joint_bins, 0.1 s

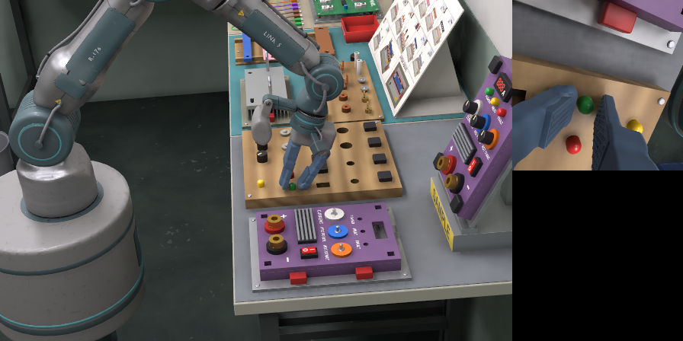R joints 18 35 101 -1 62 -90, 483 -148 842, -31 9 -95, -90 28 32, 21. Torso joints 87. Base. Camera 1 -1546 1827, 24 81 -54, 94 -33 -7

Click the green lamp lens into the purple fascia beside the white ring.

128 129 127 128 128 128 59 128 128 128 128
